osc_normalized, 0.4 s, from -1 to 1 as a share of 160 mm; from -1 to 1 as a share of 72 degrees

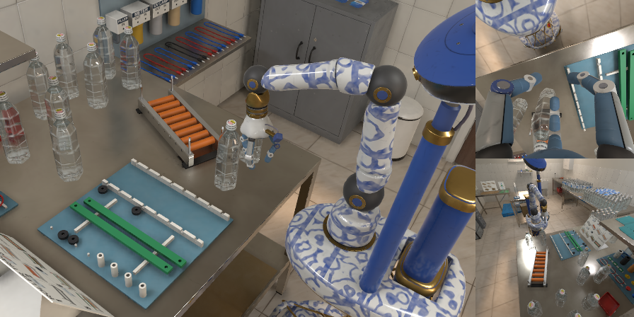R 367 75 261, -15 6 -99, 77 64 -8, 48, tips 0 -32 147, 28 16 147, -28 16 147. Base. Camera -89 1057 1200, 35 -67 -66, -84 -53 9

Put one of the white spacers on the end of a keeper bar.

[0.000, 0.000, 0.000, 0.000, 0.000, 0.000, 0.32, 0.000, 0.000, 0.000, 0.000, 0.000, 0.000, 0.000, 0.000, 0.000, 0.063, 0.119, -0.027]
